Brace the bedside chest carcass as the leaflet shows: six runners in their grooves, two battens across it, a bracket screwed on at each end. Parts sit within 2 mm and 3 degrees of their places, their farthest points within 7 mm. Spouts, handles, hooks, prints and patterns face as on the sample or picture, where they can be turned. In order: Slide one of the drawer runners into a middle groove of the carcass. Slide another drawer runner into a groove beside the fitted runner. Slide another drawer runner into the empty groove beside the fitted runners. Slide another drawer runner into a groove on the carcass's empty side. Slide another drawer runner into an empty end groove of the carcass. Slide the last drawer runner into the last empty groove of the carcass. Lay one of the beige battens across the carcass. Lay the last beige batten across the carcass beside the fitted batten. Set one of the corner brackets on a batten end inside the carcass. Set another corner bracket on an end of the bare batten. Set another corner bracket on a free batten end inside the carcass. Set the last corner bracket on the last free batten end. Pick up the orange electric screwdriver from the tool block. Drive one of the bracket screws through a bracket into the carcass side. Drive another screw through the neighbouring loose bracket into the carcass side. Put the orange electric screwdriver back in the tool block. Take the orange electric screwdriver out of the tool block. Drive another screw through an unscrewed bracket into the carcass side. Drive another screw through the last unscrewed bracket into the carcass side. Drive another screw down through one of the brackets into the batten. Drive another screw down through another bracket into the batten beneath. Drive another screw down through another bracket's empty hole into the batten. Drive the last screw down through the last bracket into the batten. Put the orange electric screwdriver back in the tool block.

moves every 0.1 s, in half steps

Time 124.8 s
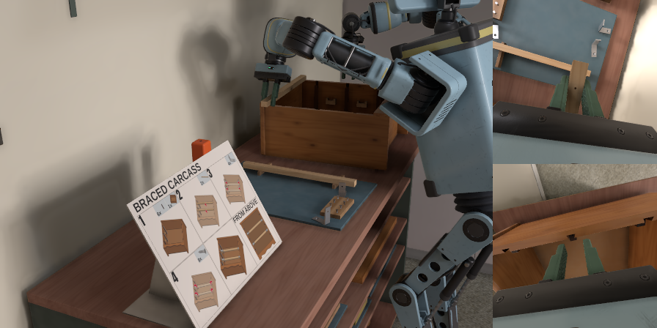C521 R599634824500600501591500459028e673570809 L515630712482590460408500540021e538567659

B500475500
B500472500
B500469500
B501467500
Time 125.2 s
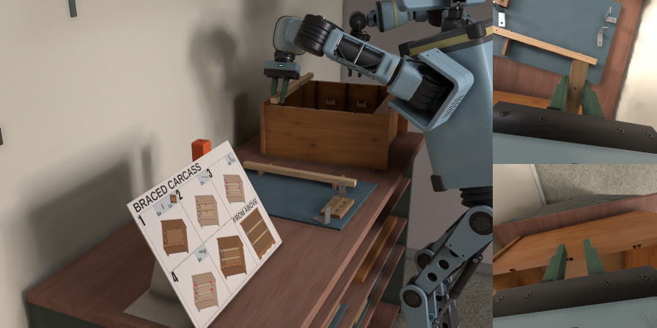C521 R607634834500600501591500459028e681570818 L523630722482590460408500540021e546567669

B501465500
B500464500
B500464500
B500465500
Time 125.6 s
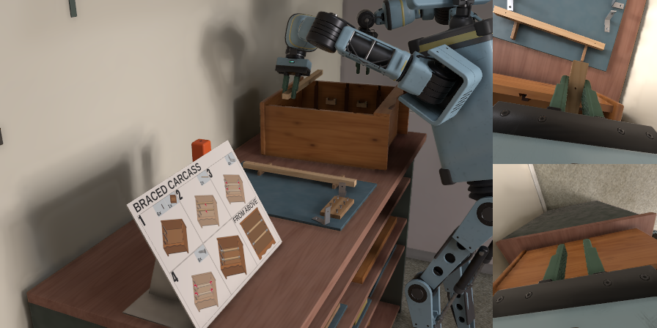C521 R617634846500600501591500459028e691570830 L534630735482590460408500540021e556567681

B500467500
B500469500
B500472499
B500476499
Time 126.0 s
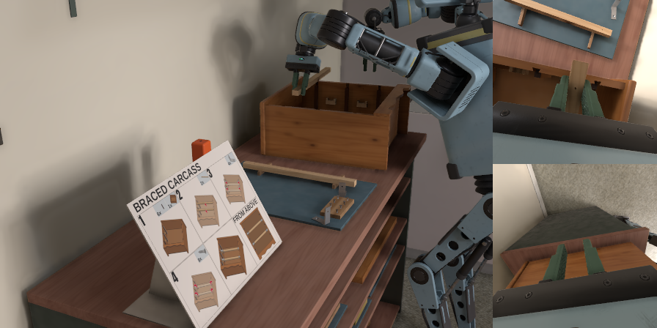C521 R626634857500600501591500459028e700570841 L542630745482590460409500540021e565567692

B500480500
B500484500
B500489500
B501495500
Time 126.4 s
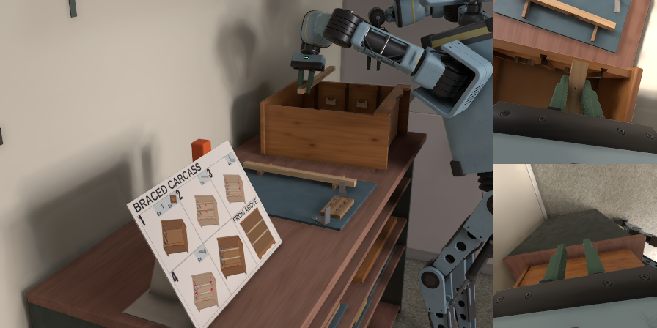C521 R630634862500600501591500459028e705570846 L546630750482590460409500540021e570567697

hold
hold
hold
hold
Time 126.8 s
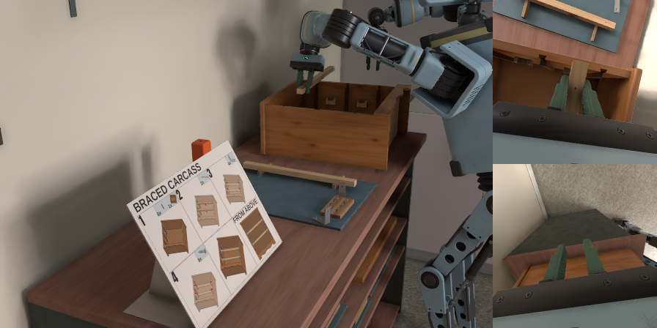C521 R630634861500600501591500459028e705570847 L546630750482590460409500540021e570567697

R502500502
L500500502
hold
hold
hold
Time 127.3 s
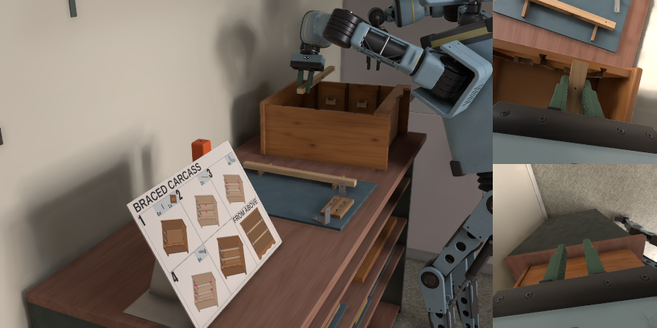C521 R630634861500600501591500459028e705570847 L546630750482590460409500540021e570567698

R493498493500490502500 L502508504504500498500
R484494483502476504500 L505516508506500497500
R471488471505458506500 L507522509508500497500
R458482460505440508500 L507524509508500497500
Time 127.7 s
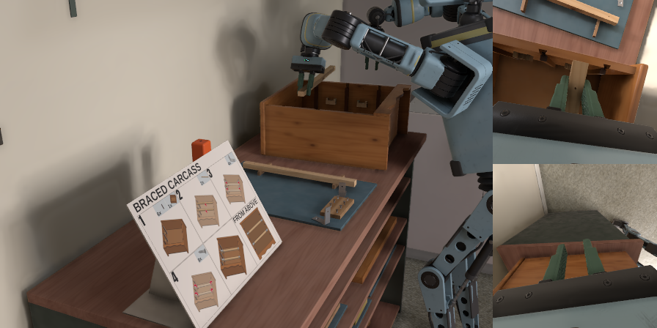C521 R626633858497600502597503476028e704570846 L547633752483591463409500540021e569568697

R447478447507426507500 L505520508506500497500
R442476439511416509540 L502512504
R440474437513410511540 L500504502
R440474439513410511540e462492483
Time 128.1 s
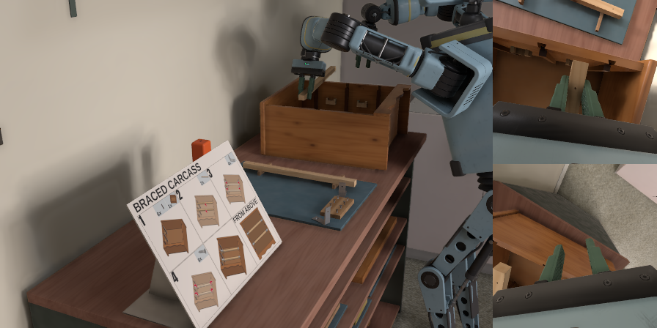C521 R614628845489599505592508538044e697569844 L547636752484592465408500540021e568570697

R438474440515412509540e462490480
R438474438519412508532e462490478
R438476438521412508500 L500502500
R438474440523412508500
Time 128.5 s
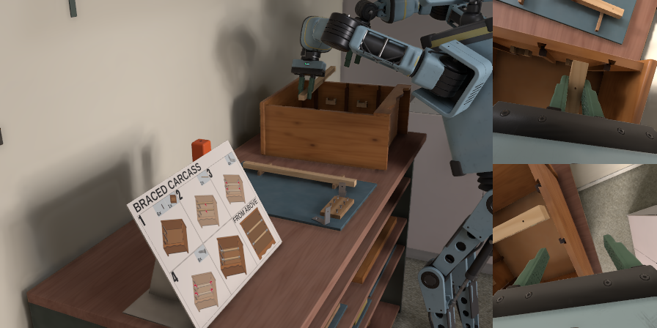C521 R600622832479597508547503588090e688567839 L547636753484592465408500540021e568570698

R440474439525414506500
R442474439527416506500
R449476447525426506500
R456480456520440504500
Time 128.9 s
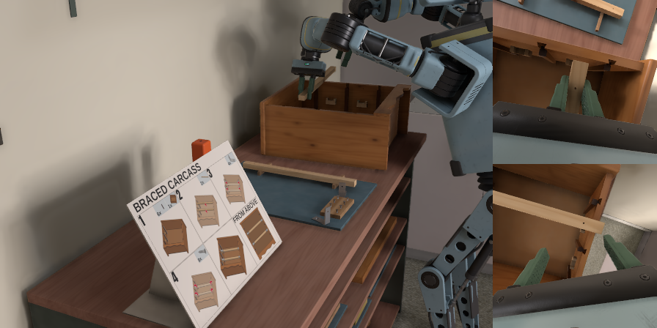C521 R588616819470595510487486598090e679567833 L547636753484592465408500540021e568570698

R469488471514458503500
R482494484508474503500
R493496493504488502500
hold
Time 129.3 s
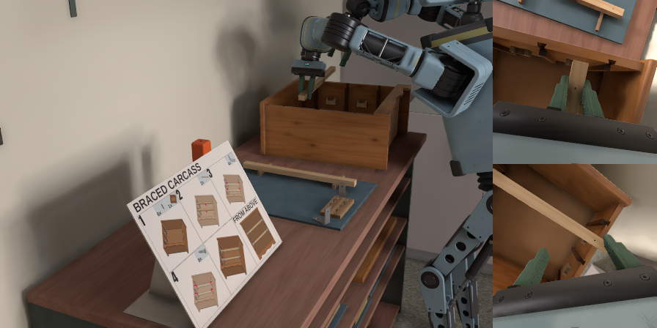C521 R583614814467594510465478591090e675567830 L548636753484592465409500540021e568570698

hold
hold
L500506498502500498500
L500514496504500498500
L499524494506500497500
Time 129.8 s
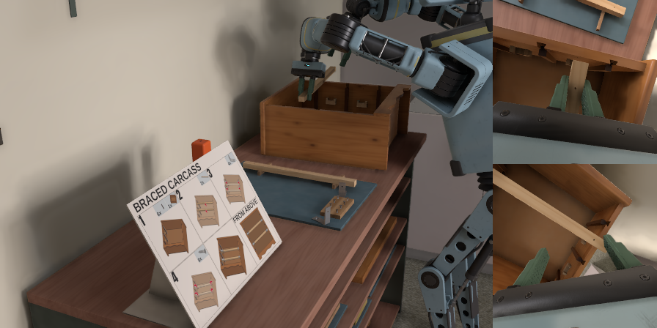C521 R583614814467594510466478591090e675567830 L548638752485593466408500540021e568570697

L497534492506500495500
L497544492508500495500
L497548492510500495500
L497546494
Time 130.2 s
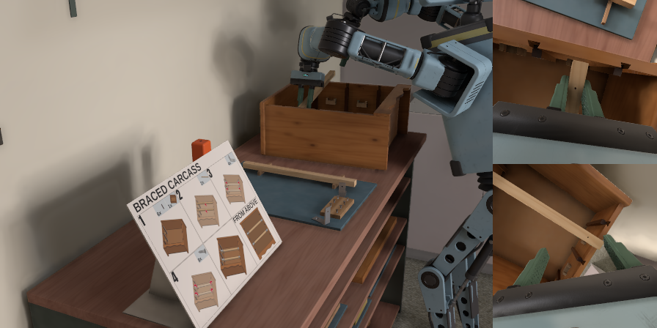C521 R583614814467594510466478591090e675567830 L547647750488595471408501540021e565575693

L500542496
L500532498498500500500
L498524496494500503500
L498516496492500505500
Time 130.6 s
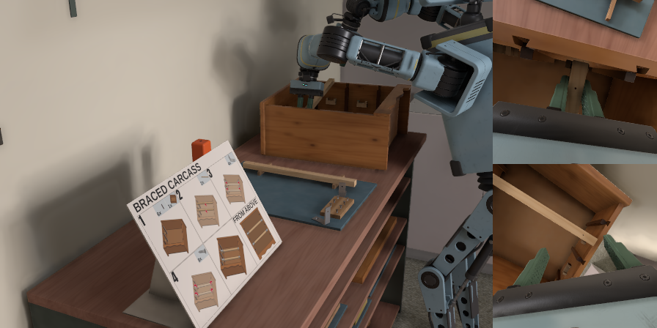C521 R583614814467594510466478591090e675567830 L547654750488594469408501540021e565578694

L500510496490500505500
L500506496490500505500
L498506498492500505500
L498504498494500503500
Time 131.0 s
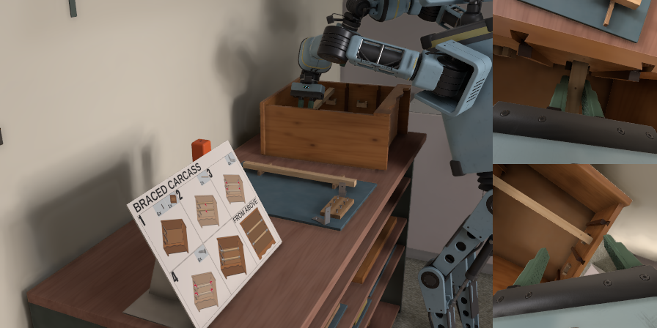C521 R583614814467594510466478591090e675567830 L547656749484591463408500540021e566579698

hold
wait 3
L500500498
L500502498500500500500
hold
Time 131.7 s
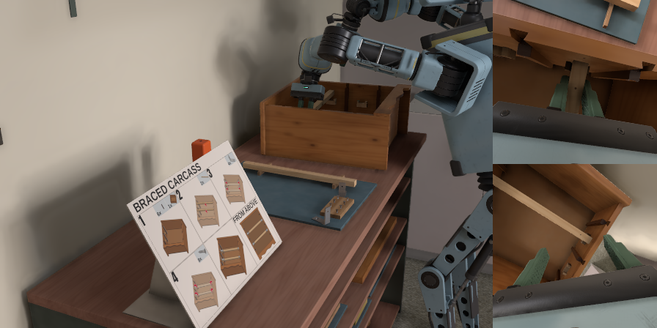C521 R583614814467594510466478591090e675567830 L547656749483591461408500540021e566579699

L500504496500500500500
L500506496500500500500
L500510496498500500500
L498512498
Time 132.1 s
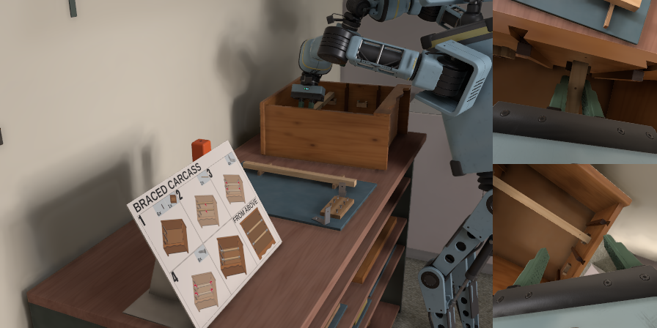C521 R583614814467594510466478591090e675567830 L547658749483590460408501540021e566580700

L498512498
L500512498
L500510498
L500508498
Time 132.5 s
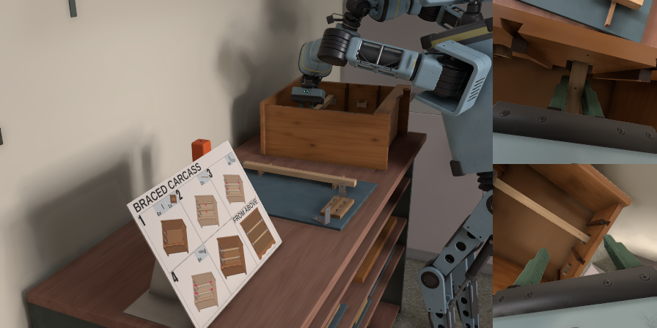C521 R583614814467594510466478591090e675567830 L547660749483590460408501540021e566581701

hold
hold
L500500500
hold
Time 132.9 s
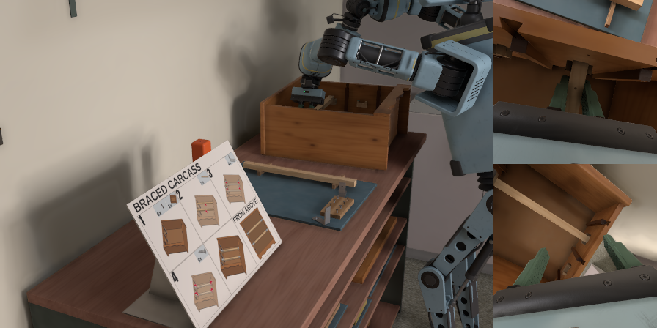C521 R583614814467594510466478591090e675567830 L547660749483590459408501540021e566581701

hold
hold
L500500500500500500519
hold
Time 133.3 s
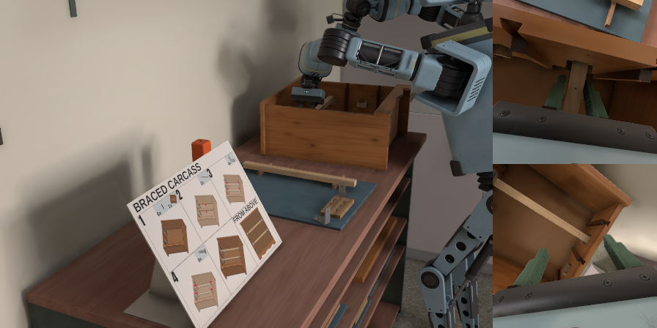C521 R583614814467594510466478591090e675567830 L547660749483590459408501540037e566581701

hold
hold
L500500500
L500494500
L500484498
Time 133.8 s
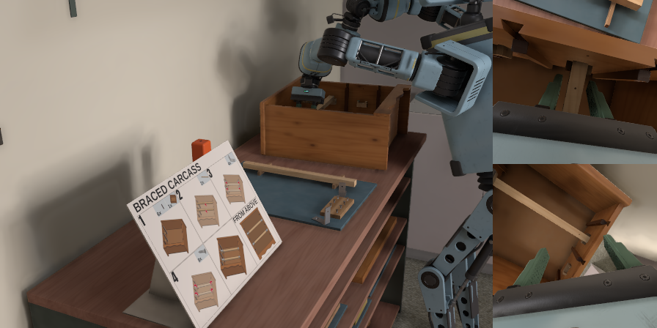C521 R583614814467594510466478591090e675567830 L547659749483590459408501540040e566581701

L500462498
L500438500
L493418495502506500500
L485412485502514498500
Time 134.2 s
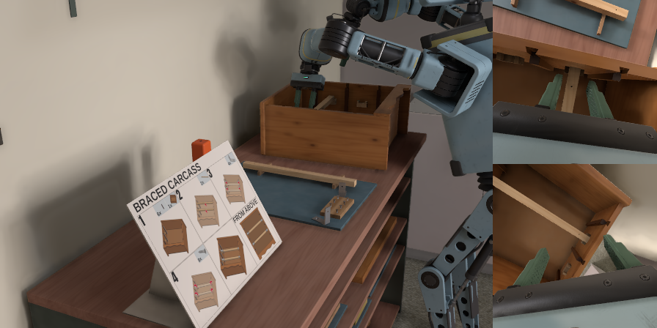C521 R583614814467594510466478591090e675567830 L546644748482590461410500543040e566575697

L467426467503528494500
L447448449505544491525
L427474431507560491500
L414496420509572491500e491510380
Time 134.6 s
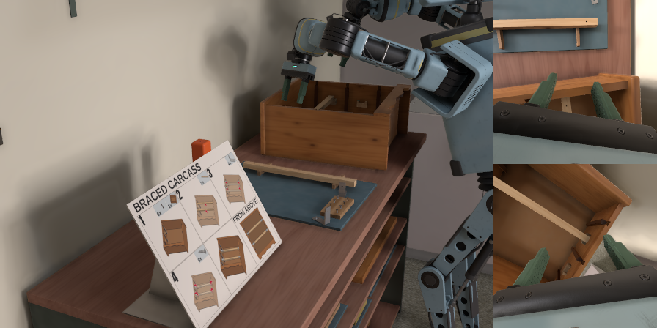C521 R583614814467594510466478591090e675567830 L533635736475593474432503573064e565571680

L412520418507578493500e497522380
L416536424506580497500
L425558431504580502500
L430576438505580506500
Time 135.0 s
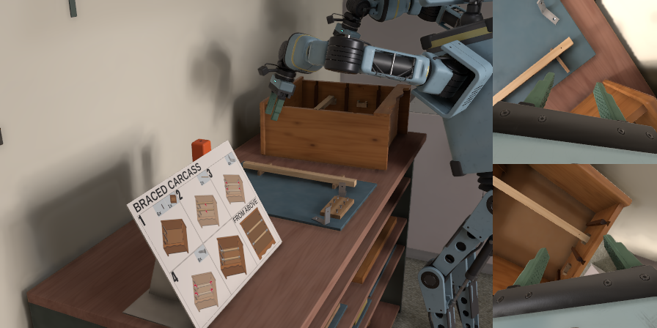C521 R583614814467594510466478591090e675567830 L515645719467594496486499599065e565579655

L436590442503578510500e512570418
L439592446501576514500
L449584455501564514500
L461574466501548512500
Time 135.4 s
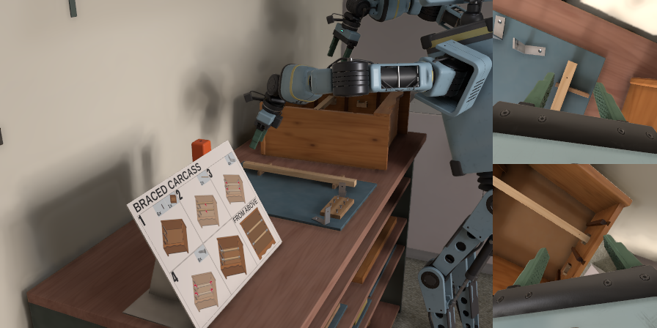C521 R583614814467594510466478591090e675567830 L503664708462591516537499593065e568592640

L476554480501530510500
L489536489501516506500
L496518496
hold
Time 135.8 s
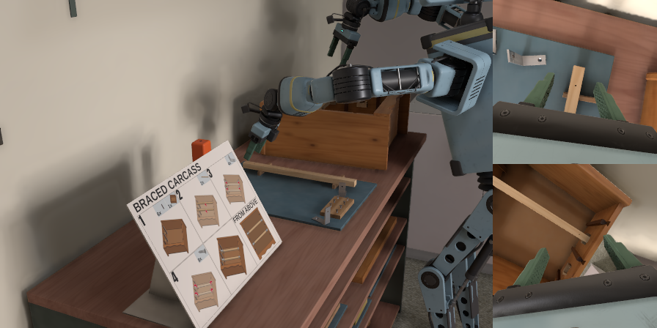C521 R583614814467594510466478591090e675567830 L501671706461590521547500588065e568596639

hold
L502506504500500500471
L503514506
L503526506
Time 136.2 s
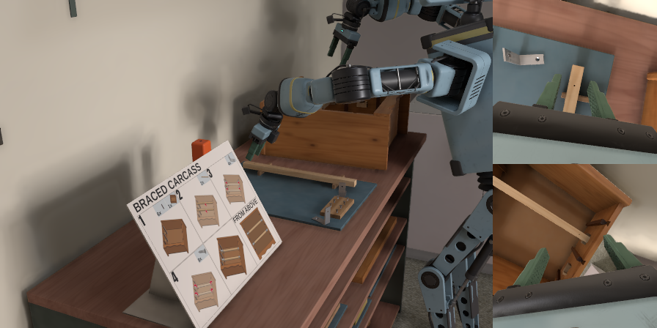C521 R583614814467594510466478591090e675567830 L501673706461590521547500588037e568596639

L503536506
L503542506
L500540502
L500530500
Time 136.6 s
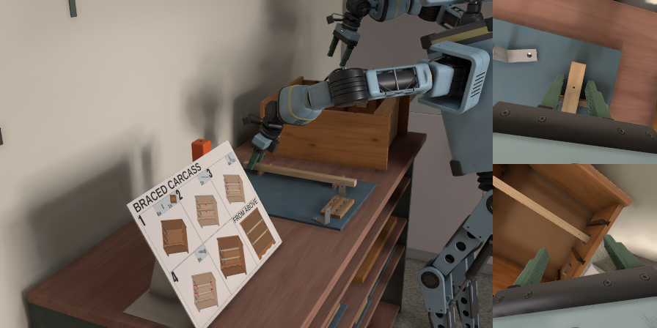C521 R583614814467594510466478591090e675567830 L501681707461590521547500588036e567598642

L500518502
L500510502
L500504500
hold
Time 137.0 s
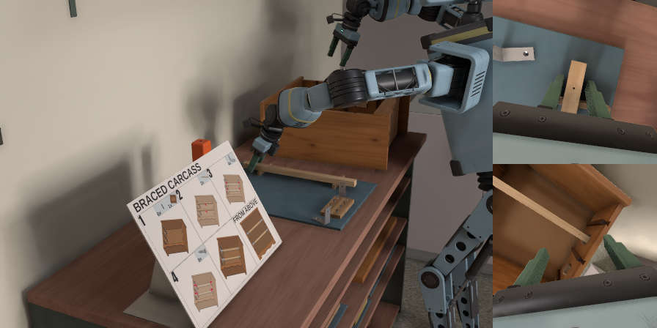C521 R583614814467594510466478591090e675567830 L501683707461590521547500588036e566599643

L500500498498500500463
hold
hold
hold
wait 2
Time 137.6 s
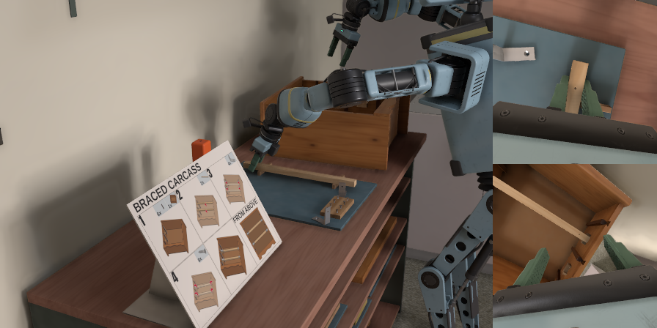C521 R583614814467594510466478591090e675567830 L501683707461590520547501588021e566599643

L500492500
L500480500500498498500
L502456500502490496500
L502434498499480494500
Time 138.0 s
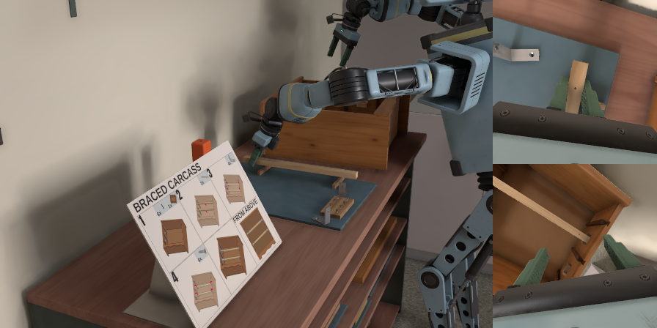C521 R583614814467594510466478591090e675567830 L502676707461590519542499591021e567598642

L502410496499466490500
L502390496499454488500
L504378496499446488500
L506374497499440488500
